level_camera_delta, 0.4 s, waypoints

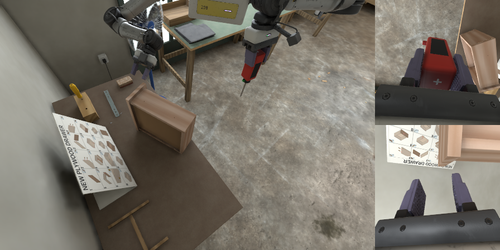R -203 580 639, -38 57 -73, 92 21 -32, 45. L 250 366 501, 13 98 -15, -89 4 -46, 42. Base. Camera 1700, 4 85 53, 100 -5 0

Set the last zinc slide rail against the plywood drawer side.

R372534516540475491500 L500499500500500500490 B500500500
